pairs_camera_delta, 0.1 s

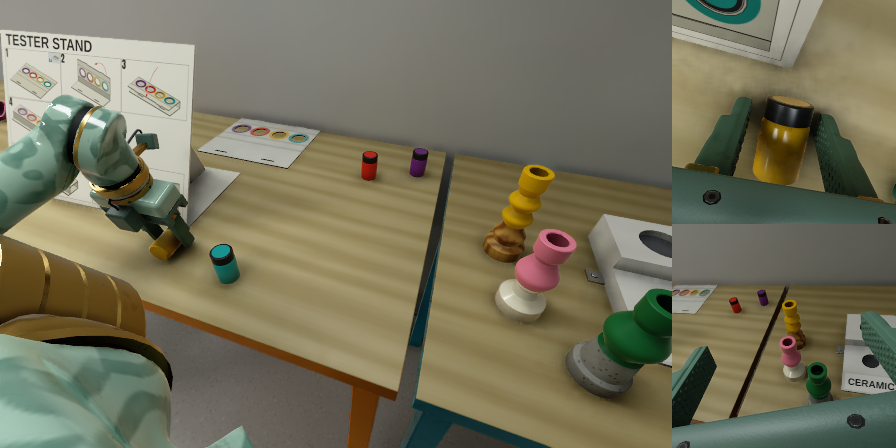R 275 -12 30, 3 -39 92, 100 -2 -4, 110. L -277 20 541, 6 58 81, 97 17 -19, 48. Base. Head 49 41. Camera 392, 0 -75 -66

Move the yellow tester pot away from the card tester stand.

R: position x=+0 y=+0 z=+0 | L: position x=+0 y=+0 z=+0 grip=-21 | base forward=+0 left=+0 turn_left=+0.0
